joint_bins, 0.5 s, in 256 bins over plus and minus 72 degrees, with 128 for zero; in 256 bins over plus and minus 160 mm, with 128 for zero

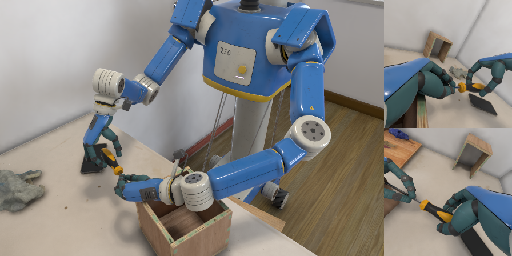R joints 44 15 -13 91 21 -101 52, 645 -97 862, -14 31 -94, 92 -30 -23, 36, tips 14 19 125, 23 69 125, 7 71 125. L joints 54 38 -55 65 137 -37 -4, 670 1 859, -29 -88 -38, -95 32 -2, 0, tips 15 -42 124, 23 -53 125, 6 -54 125. Torso joints 517. Base. Camera 1004 482 1443, -64 -49 -59, -61 79 0

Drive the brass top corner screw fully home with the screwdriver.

96 138 99 161 61 180 147 123 129 130 128 128 129 128 128 129 128 128 128 128 128 128 128 128 0 128 128 128 128 128 128 128 128 128 128 128 128 128
